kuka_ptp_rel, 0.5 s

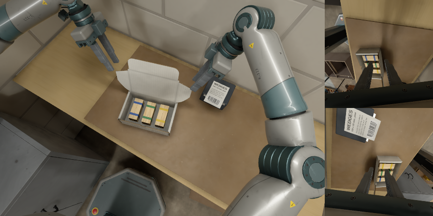R joints 90 30 -75 68 -72 103 -50, 679 -169 224, -25 32 -92, -97 -10 23, 37. L joints 90 36 -75 83 -70 95 -31, 645 157 223, -17 -36 -91, 97 10 -23, 37. Torso joints 759. Base. Camera 354 -176 764, 33 15 -93, 37 -93 -1

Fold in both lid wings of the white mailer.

R: PTP_REL {A1 -3.81, A2 0.16, A3 -0.79, A4 4.64, A5 -1.36, A6 -4.12, A7 3.28}
R: GRIP(13.7)
L: PTP_REL {A1 -3.81, A2 -0.62, A3 -0.98, A4 2.77, A5 -1.96, A6 -3.76, A7 1.76}
L: GRIP(13.9)
